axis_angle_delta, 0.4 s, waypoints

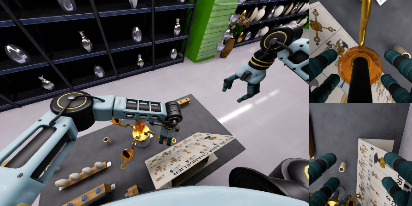R 399 -433 400, 0 1 -100, -94 -34 0, 58, tips 18 -37 131, 19 37 131, -19 37 131, -19 -37 131. L 338 -115 188, 0 2 -100, 91 -41 -1, 58, tips 19 37 131, 19 -37 131, -19 -36 131, -19 36 131. Base. Head -10 50. Camera 129 -16 734, 63 -11 -77, -17 -98 0

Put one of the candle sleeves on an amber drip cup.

right position: 0.0 0.0 0.0; gripper: 5.8; thumb: 0.0 0.0 0.0; index: 0.0 0.0 0.0; middle: 0.0 0.1 0.0; ring: 0.0 -0.1 0.0
left position: 0.0 -0.1 2.5; gripper: 5.9; thumb: 0.0 0.1 0.0; index: 0.0 0.0 0.0; middle: 0.0 -0.1 0.0; ring: 0.0 0.2 0.0
base: 0.0 0.0 0.0
